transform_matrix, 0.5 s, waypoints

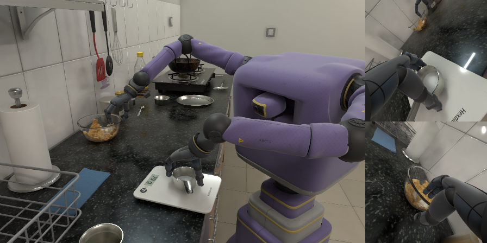R 631 -441 66, 22 1 -97, 97 8 22, 50, tips 17 7 105, 26 72 106, 7 72 106. L 609 60 48, 1 0 -100, -43 91 -1, 83, tips 17 9 105, 26 -89 107, 7 -89 107. Camera 956 592 462, -50 -79 -36, -84 54 0
right matrix: -0.083 0.971 0.224 0.631 0.997 0.083 0.005 -0.441 -0.013 0.223 -0.975 0.066; gripper: 0.050; thumb: 0.017 0.007 0.105; index: 0.026 0.072 0.106; middle: 0.007 0.072 0.106
left matrix: -0.905 -0.425 0.008 0.609 -0.425 0.905 -0.003 0.060 -0.006 -0.007 -1.000 0.048; gripper: 0.083; thumb: 0.017 0.009 0.105; index: 0.026 -0.089 0.107; middle: 0.007 -0.089 0.107

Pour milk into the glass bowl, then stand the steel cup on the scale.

right matrix: -0.083 0.971 0.223 0.627 0.996 0.084 0.005 -0.441 -0.013 0.223 -0.975 0.085; index: 0.026 0.073 0.107; middle: 0.007 0.073 0.106
left matrix: -0.905 -0.425 0.008 0.610 -0.425 0.905 -0.003 0.060 -0.006 -0.007 -1.000 0.051; gripper: 0.082; middle: 0.007 -0.090 0.107
